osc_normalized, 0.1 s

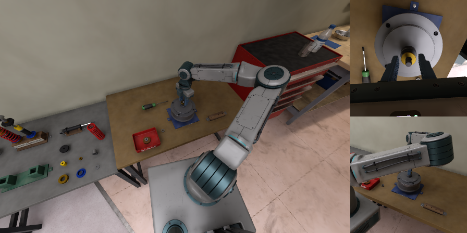R 530 -38 150, 0 2 -100, -92 -40 0, 38. Base. Head -12 55. Camera -6 134 797, 55 -12 -82, -22 -98 0

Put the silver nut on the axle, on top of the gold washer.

[-0.005, 0.007, 0.059, 0.000, 0.000, 0.000, 0.30, 0.000, 0.000, 0.000, 0.000, 0.000]
